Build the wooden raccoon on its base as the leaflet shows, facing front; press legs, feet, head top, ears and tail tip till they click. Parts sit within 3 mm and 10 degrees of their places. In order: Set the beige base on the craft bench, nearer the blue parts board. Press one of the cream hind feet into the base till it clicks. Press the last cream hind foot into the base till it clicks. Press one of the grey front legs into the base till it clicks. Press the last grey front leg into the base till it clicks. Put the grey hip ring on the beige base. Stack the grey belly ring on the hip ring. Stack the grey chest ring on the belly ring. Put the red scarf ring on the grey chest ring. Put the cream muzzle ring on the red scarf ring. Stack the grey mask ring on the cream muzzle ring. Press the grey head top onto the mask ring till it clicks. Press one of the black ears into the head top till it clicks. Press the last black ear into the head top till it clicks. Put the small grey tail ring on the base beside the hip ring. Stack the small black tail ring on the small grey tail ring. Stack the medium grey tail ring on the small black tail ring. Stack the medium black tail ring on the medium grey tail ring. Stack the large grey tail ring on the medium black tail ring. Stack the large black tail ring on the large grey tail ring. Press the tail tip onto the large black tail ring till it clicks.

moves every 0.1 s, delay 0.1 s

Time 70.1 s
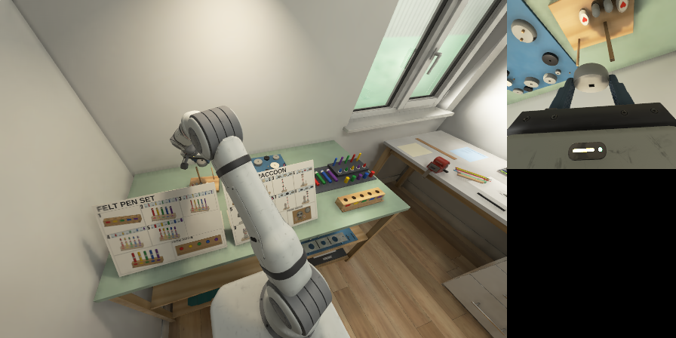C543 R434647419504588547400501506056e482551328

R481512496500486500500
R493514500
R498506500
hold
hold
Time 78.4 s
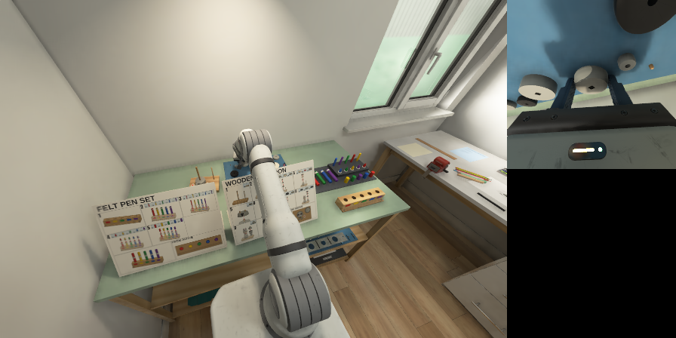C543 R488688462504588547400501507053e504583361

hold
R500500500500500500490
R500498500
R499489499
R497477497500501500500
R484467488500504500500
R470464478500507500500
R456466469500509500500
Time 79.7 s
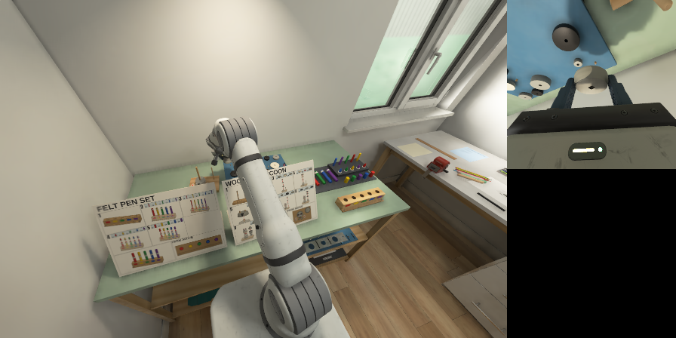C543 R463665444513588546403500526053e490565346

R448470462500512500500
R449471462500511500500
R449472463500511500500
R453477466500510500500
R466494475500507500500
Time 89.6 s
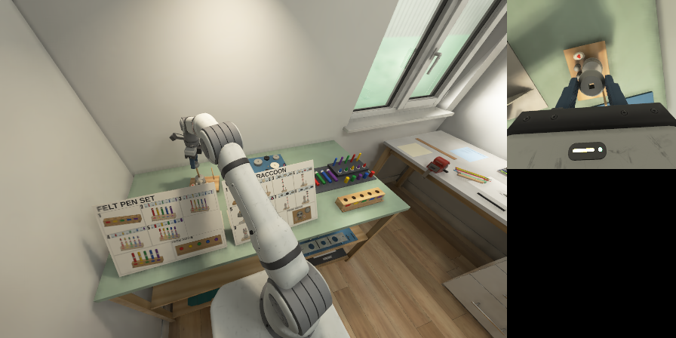C543 R426653418486599500500500600044e481567343

R501506499
R501506500
R500506500
R500504500
R500503500501500499500
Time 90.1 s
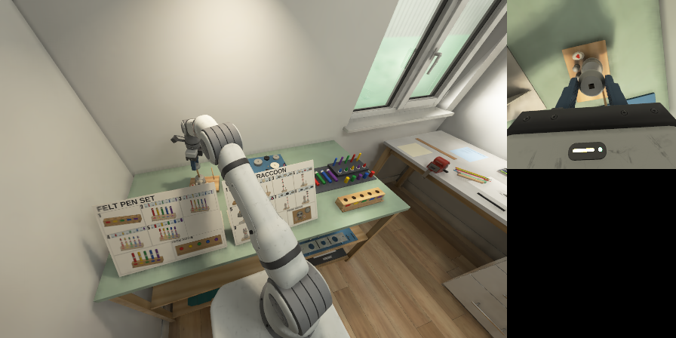C543 R426656418486599500500500600044e481568343

hold
hold
R500510500
R500522500
R500537501
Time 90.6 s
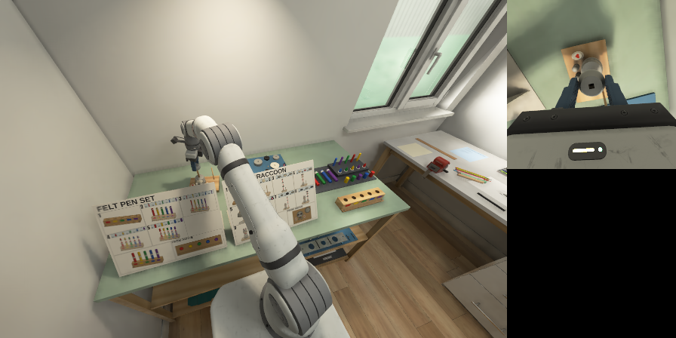C543 R426659418487599500500500600044e480570344

R500540501
R501535501
R500522501500500500510
R500509501500501500509
hold
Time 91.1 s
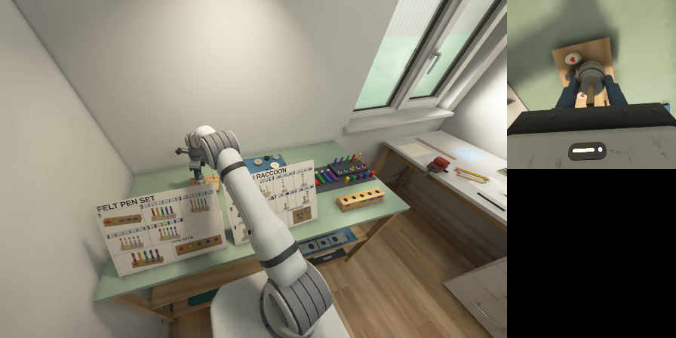C543 R426674418487599500500500600050e478576347

hold
hold
hold
R500500500
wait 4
R501489499
R503477499
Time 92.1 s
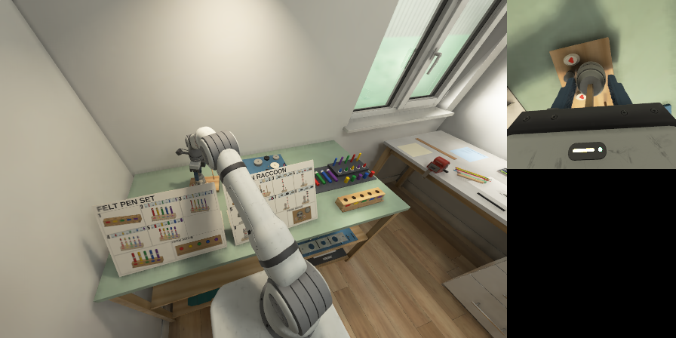C543 R426674418487599500501500600053e478576347

R511463500
R522459500
R537469500500500499500
R550485499500501498500
R559502499499501497500
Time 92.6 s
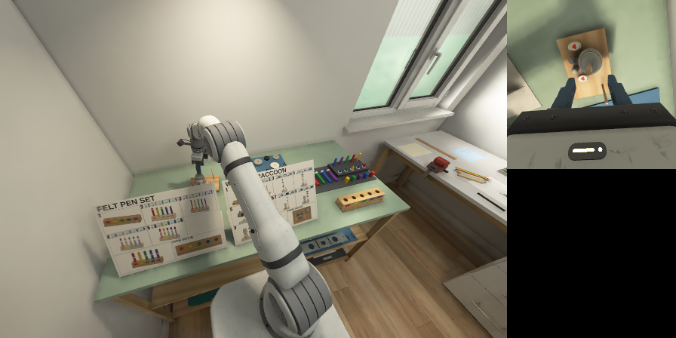C543 R434659418488599501501500600053e484565343

R563510499499501497500
R565515499500501497500
R567515499500501497500
R567515499500501496500
R567516499500501496500
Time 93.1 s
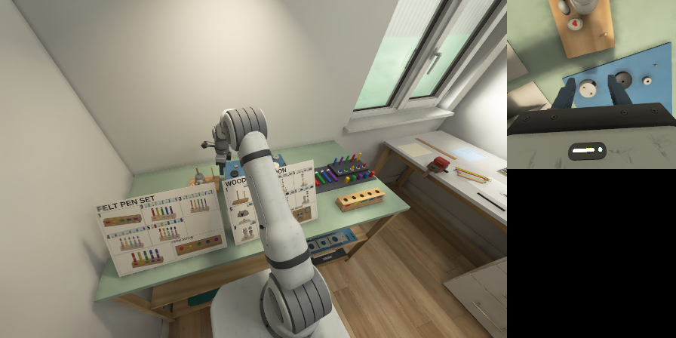C543 R465664417492600500502500600053e499556343

R567516498500502496500
R568516498
R567515499500501497500
R566516499500501497500
R563517499500501496500
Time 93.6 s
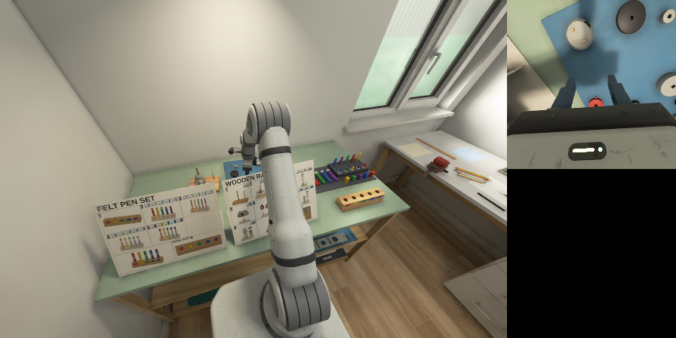C543 R502672416497600500505500600053e516554346

R557520499500501497500
R539522499500501498500
R520523499
R506515500
R501506500500500499500
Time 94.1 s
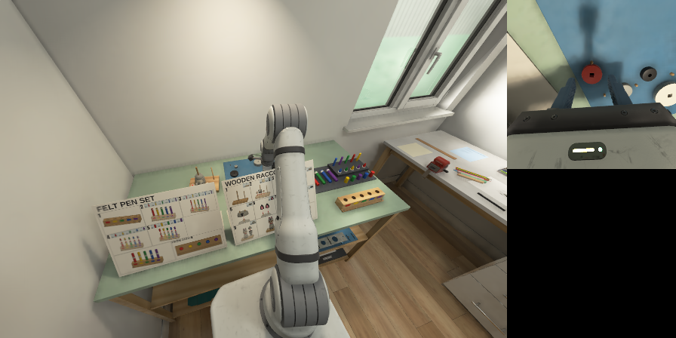C543 R522683415500600500506500600053e524558350

hold
hold
hold
R499506500
R499512500
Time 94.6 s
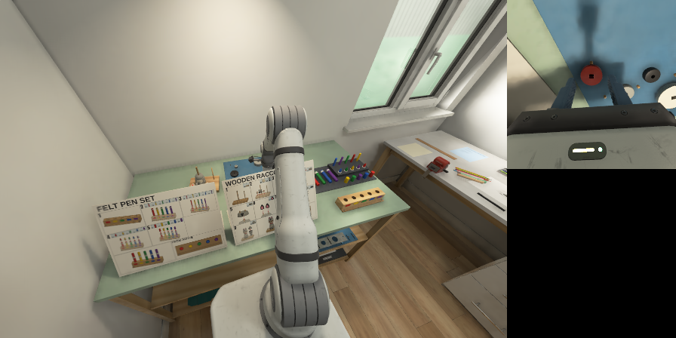C543 R522683415501600500506500600053e524559350

R499516500
R500514501
R500509500
hold
hold
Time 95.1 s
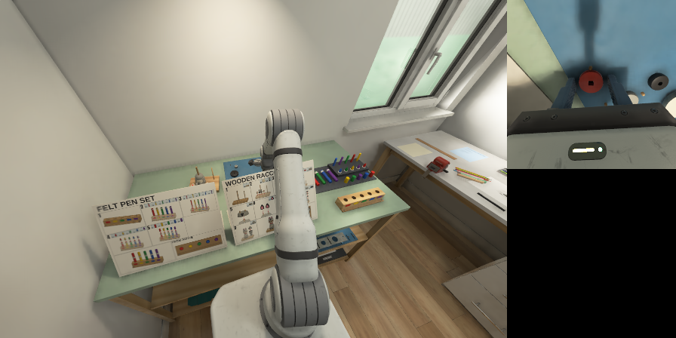C543 R522689415501600500506500600053e524562353

R500500499500500500477
hold
R500500500
hold
hold
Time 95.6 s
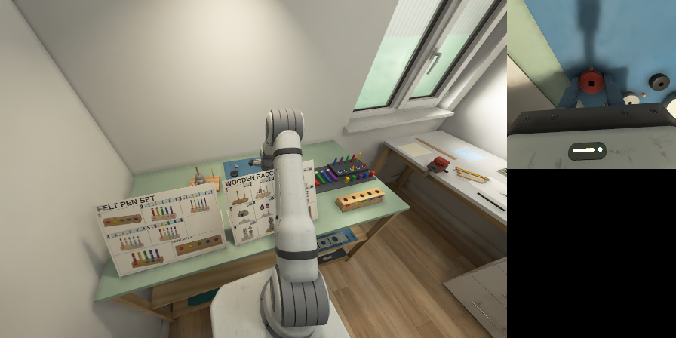C543 R522689415501600500506500600038e523562353

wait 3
R500490500
R497479500
R484470500500499500500
R467469500500497500500
R451471501500495500500
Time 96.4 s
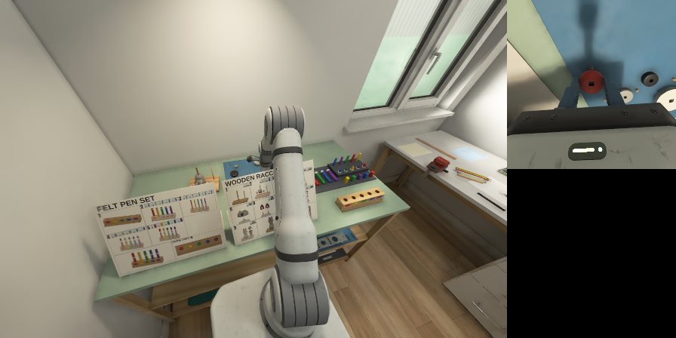C543 R518681415501600500505500600038e522558350

R442475501500494500500
R438477501500494500500
R438478500500494500500
R438478500500494501500
R438478500500494501500
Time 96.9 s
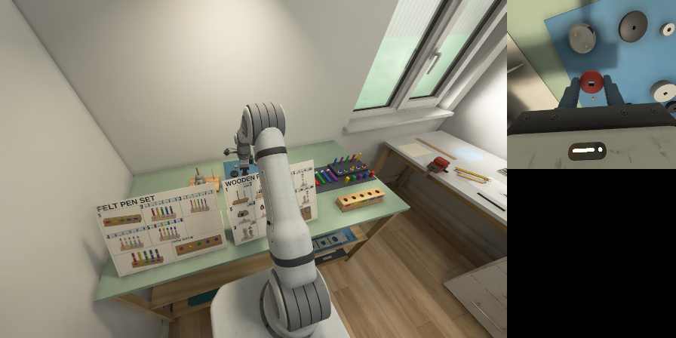C543 R486668416502600500494500600038e506554344

R438479501500494501500
R438479501500494500500
R438479501500494501500
R438478500500494501500
R438478500500494501500
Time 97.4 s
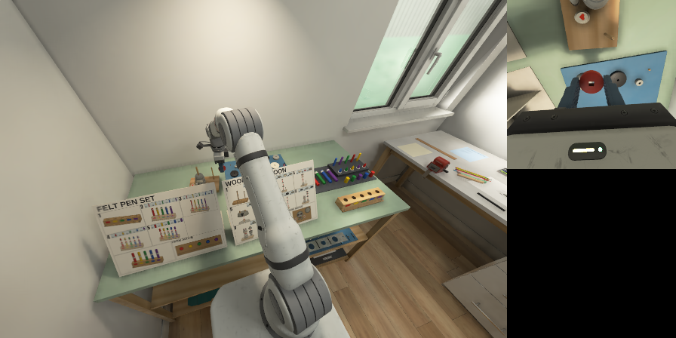C543 R458658417501600501485500599038e494557342

R439478501500495500500
R440481501500495500500
R445487500500495501500
R463501500500496501500
R482512500
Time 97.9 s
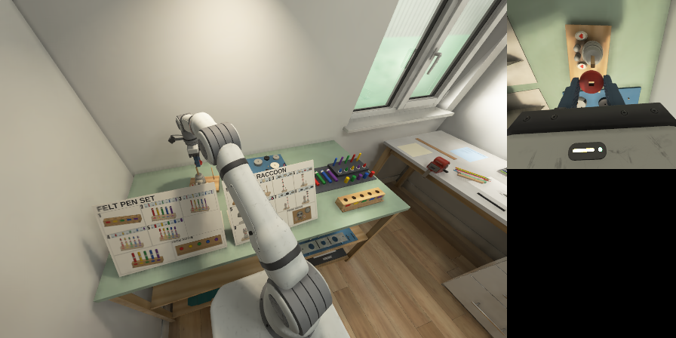C543 R429649418501600501476500597038e480567342

R495513501
hold
hold
hold
hold
R501501500
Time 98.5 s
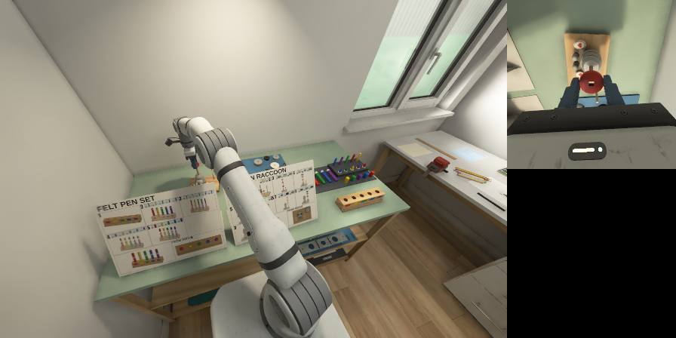C543 R427653418501600501475500597038e477572343

R501503499
R501505499
R500506500
R500506500
R500506500
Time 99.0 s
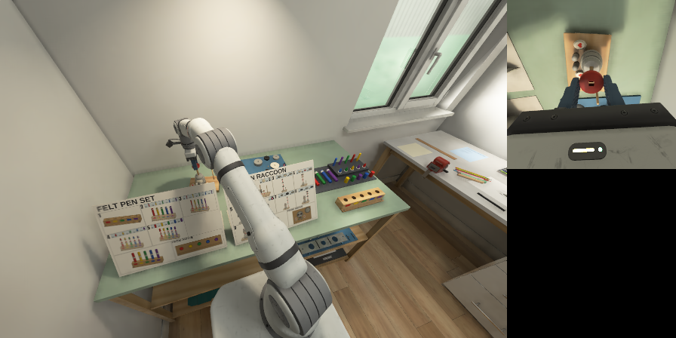C543 R427656418501600501475500597038e477572343

hold
R500502500
hold
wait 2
R500508500
R501517500
